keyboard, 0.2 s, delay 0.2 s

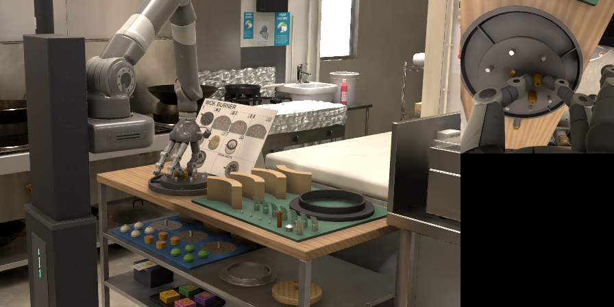R -152 561 2331, -4 100 -5, -65 -6 -76, 15, tips 0 -20 175, 30 111 168, 0 19 178, -30 109 169. Camera 632, 0 21 98, 100 -1 0

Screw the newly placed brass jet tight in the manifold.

> e23 x15 index 0 -2 0 ring 0 1 0
